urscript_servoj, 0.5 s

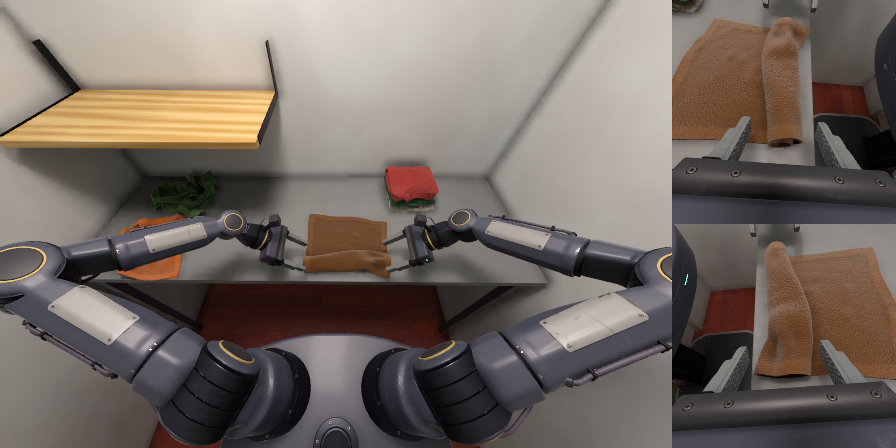R joints 64 44 59 114 -12 46 -92, 393 -162 870, 0 75 -67, 100 -1 0, 84. L joints 59 51 65 118 -27 41 -74, 392 103 871, 0 -74 -67, -100 1 -1, 76. Torso joints 461. Base. Head 0 52. Camera 47 0 1468, 61 0 -79, 0 -100 0
servoj([1.1089, 0.7606, 1.0270, 1.9944, -0.2085, 0.8054, -1.6091]) # right
rq_move(61) # right
servoj([1.0233, 0.8892, 1.1369, 2.0519, -0.4658, 0.7103, -1.2842]) # left
rq_move(79) # left
set_torso([0.461])
set_base([0.000, 0.000, 0.0000])
set_head([-0.0004, 0.9082])

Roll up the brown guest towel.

servoj([1.0741, 0.8127, 0.9716, 2.0250, -0.2528, 0.7198, -1.6093]) # right
rq_move(29) # right
servoj([0.9490, 0.9374, 1.0471, 2.0714, -0.5183, 0.6148, -1.2581]) # left
rq_move(91) # left
set_base([0.000, 0.000, 0.0002])
set_head([0.0023, 0.9064])
